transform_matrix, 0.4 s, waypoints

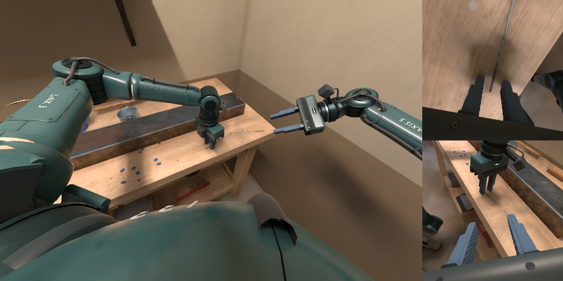R 515 -70 1022, -13 86 -49, 86 34 37, 44. L 457 148 900, 0 0 -100, -54 -84 0, 26. Camera 104 25 1340, 63 21 -75, 32 -95 0
right matrix: -0.487 0.863 -0.134 0.515 0.371 0.343 0.863 -0.070 0.791 0.370 -0.487 1.022; gripper: 0.044
left matrix: 0.841 -0.540 0.005 0.457 -0.540 -0.841 -0.003 0.148 0.006 0.000 -1.000 0.900; gripper: 0.026

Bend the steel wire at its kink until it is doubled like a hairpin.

left matrix: 0.842 -0.540 0.005 0.457 -0.540 -0.842 -0.003 0.148 0.006 0.000 -1.000 0.889
